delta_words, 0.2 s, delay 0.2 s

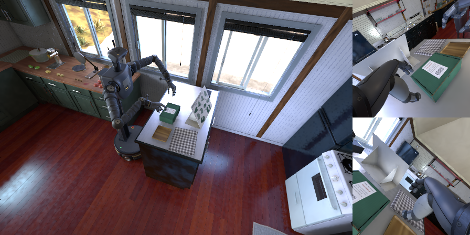R -91 1106 1122, 52 85 -7, 85 -52 -6, 62, tips 15 8 124, 24 85 125, 6 85 125, -10 40 66, -22 40 59. L -8 1133 1418, -1 94 -33, -69 23 69, 63, tips 15 -8 125, 24 -86 125, 6 -86 125, -9 -40 66, -21 -39 60. Base. Camera 1327, 3 73 68, 100 -4 0

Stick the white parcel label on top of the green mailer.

R left 4 up 2 away 2 close 1t500501500i500500500m500500500r500500500l500500500 L right 0 open 1t500500500i500501500m500499500r500500500l500500501 B500500500
